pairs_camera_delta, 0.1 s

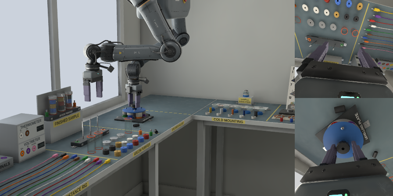R -77 40 2788, 1 98 20, 69 14 -71, 49. L -247 -6 2198, 1 98 19, -42 18 -89, 94. Base. Camera 662, -1 -98 -19

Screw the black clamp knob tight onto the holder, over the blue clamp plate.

R: position x=+0 y=-1 z=+0 rotation rx=-0.3 ry=-27.6 rz=-5.9 | L: position x=+0 y=+0 z=+0 | base forward=+0 left=+0 turn_left=+0.0
